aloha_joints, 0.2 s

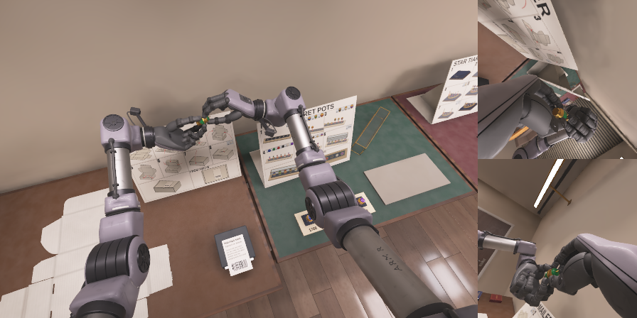R joints 48 7 52 107 -80 -69, 659 -61 378, 6 92 -39, 27 36 89, 11, tips 16 34 124, 22 61 125, 5 59 125, -12 43 56, -28 40 51. L joints 50 -5 52 72 -90 100, 660 -33 367, -2 -92 38, -4 38 92, 13, tips 15 -32 124, 22 -62 125, 5 -60 124, -11 -40 63, -27 -38 56. Torso joints 581. Base. Head -17 60. Camera 224 -20 877, 48 -15 -87, -30 -96 0
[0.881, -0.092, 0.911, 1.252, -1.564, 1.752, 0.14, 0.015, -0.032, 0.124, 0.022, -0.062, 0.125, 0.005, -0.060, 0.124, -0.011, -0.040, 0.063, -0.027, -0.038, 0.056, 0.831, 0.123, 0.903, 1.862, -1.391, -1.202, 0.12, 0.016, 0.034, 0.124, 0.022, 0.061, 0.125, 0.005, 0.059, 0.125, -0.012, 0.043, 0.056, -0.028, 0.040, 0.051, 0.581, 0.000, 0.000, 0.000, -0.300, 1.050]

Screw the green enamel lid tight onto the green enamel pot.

[0.865, -0.094, 0.942, 1.243, -1.557, 1.750, 0.00, 0.016, -0.049, 0.119, 0.021, -0.052, 0.121, 0.005, -0.054, 0.121, -0.011, -0.040, 0.060, -0.027, -0.038, 0.054, 0.815, 0.123, 0.935, 1.860, -1.372, -1.172, 0.00, 0.018, 0.051, 0.118, 0.021, 0.052, 0.122, 0.005, 0.052, 0.121, -0.012, 0.043, 0.056, -0.028, 0.040, 0.051, 0.581, 0.000, 0.000, 0.000, -0.300, 1.051]
